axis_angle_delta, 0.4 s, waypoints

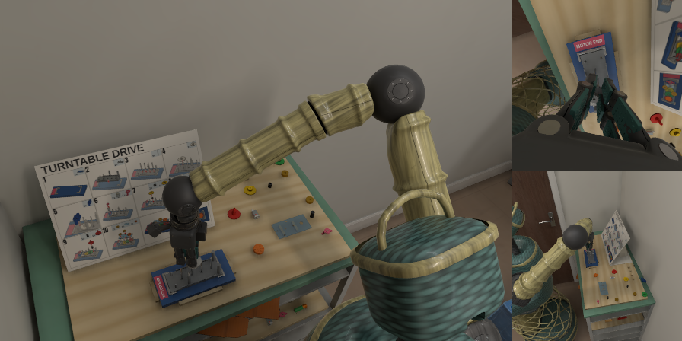R 506 228 135, -1 -1 -100, 89 -46 0, 12. Camera -80 359 1059, 63 -32 -71, -37 -92 8

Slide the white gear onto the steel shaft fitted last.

position: 0.8 2.9 -1.7; rotation: 0.06 -0.06 -1.00 8.0; gripper: 0.9
